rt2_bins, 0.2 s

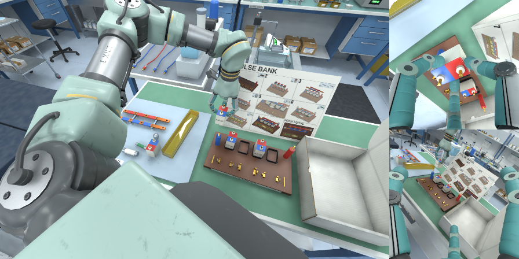R 279 -276 332, 52 84 -12, 84 -53 -11, 142, tips 0 -82 147, 71 41 147, -71 41 147. L 516 251 177, 0 1 -100, 94 33 1, 36, tips 0 26 145, 23 -12 146, -24 -13 146. Base. Head 39 51. Camera 84 47 631, 49 39 -78, 62 -78 0

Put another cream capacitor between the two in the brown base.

0 128 128 128 128 128 128 0 128 128 128 128 128 128 128 128 128 132 86 120 128 128 128 216 128 128 128 128 128 128 128 128 128 128 128 128 128 128
